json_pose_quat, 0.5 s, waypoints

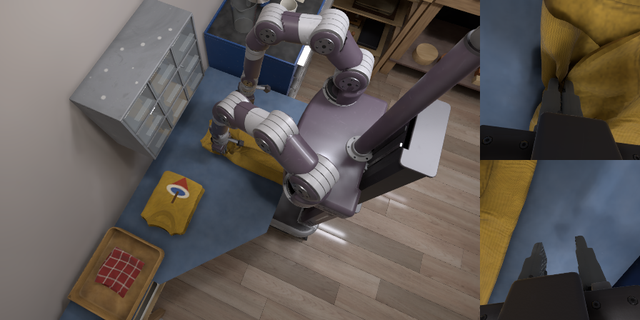R 420 -163 862, 11 1 -99, 63 -77 6, 39. L 427 59 783, -1 0 -100, -3 -100 0, 6. Base. Camera 164 445 1957, 13 -30 -94, -91 -41 0
{"right": {"position": [0.420, -0.163, 0.862], "rotation": [0.014, 0.940, 0.338, 0.053], "gripper": 0.039}, "left": {"position": [0.427, 0.059, 0.783], "rotation": [0.002, -1.000, 0.014, 0.005], "gripper": 0.006}, "base": [0.000, 0.000, 0.000]}

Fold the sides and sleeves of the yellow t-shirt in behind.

{"left": {"position": [0.426, 0.060, 0.779], "rotation": [0.002, -1.000, 0.005, 0.006], "gripper": 0.005}}
